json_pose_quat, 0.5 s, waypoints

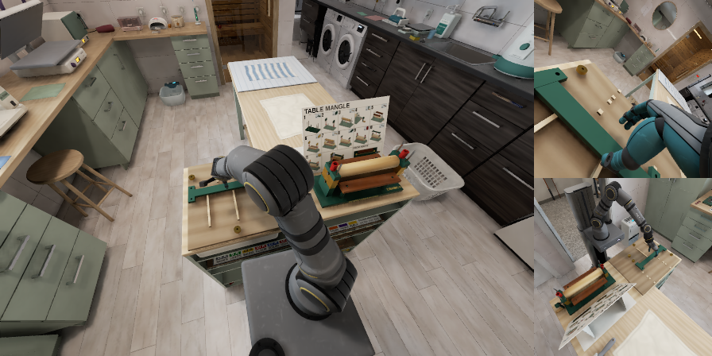R 504 203 77, 0 0 -100, 100 2 0, 52, tips 13 7 104, 18 72 106, 3 71 106. Base. Head -13 52. Camera 13 143 685, 60 -14 -79, -23 -97 0
{"arm": {"position": [0.504, 0.203, 0.077], "rotation": [0.001, 0.699, 0.715, -0.002], "gripper": 0.052, "thumb": [0.013, 0.007, 0.104], "index": [0.018, 0.072, 0.106], "middle": [0.003, 0.071, 0.106]}, "base": [0.000, 0.000, 0.000], "head": [-0.229, 0.906]}

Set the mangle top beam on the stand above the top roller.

{"arm": {"position": [0.505, 0.208, 0.059], "rotation": [0.001, 0.699, 0.715, 0.001], "index": [0.018, 0.071, 0.106], "middle": [0.003, 0.072, 0.106]}, "head": [-0.230, 0.906]}
